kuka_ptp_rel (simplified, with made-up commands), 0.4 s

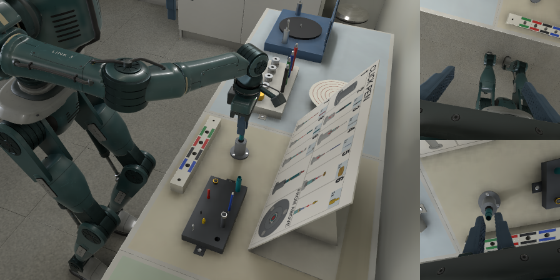R joints 83 -2 -95 54 -92 82 -123, 535 44 103, 0 1 -100, 0 -100 -1, 17. L joints 116 53 -84 128 -61 100 -101, 305 178 337, 0 0 -100, 0 -100 0, 110. Torso joints 414. Base. Camera 696 -703 803, -22 67 -70, 94 35 4

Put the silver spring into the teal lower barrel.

R: PTP_REL {A1 1.85, A2 13.68, A3 0.29, A4 14.59, A5 0.25, A6 0.74, A7 0.78}
L: PTP_REL {A1 0.00, A2 0.06, A3 0.01, A4 0.02, A5 0.01, A6 0.01, A7 -0.03}
